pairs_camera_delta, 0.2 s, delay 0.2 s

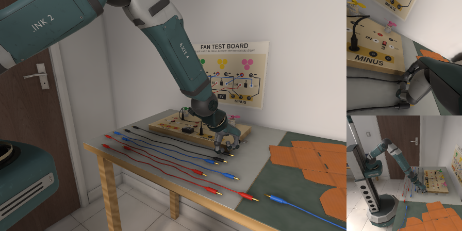R 183 129 733, -2 91 42, 92 -15 36, 5, tips 17 33 105, 18 61 106, 6 44 72. Base. Camera 364, -3 -95 -31

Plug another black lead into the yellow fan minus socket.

position x=-3 y=+11 z=-1 rotation rx=+0.0 ry=-0.1 rz=+0.0 grip=+5 thumb thumb_x=+0 thumb_y=-4 thumb_z=+1 index index_x=+0 index_y=+3 index_z=+1 middle middle_x=+0 middle_y=-1 middle_z=+2 | base forward=+0 left=+0 turn_left=+0.0
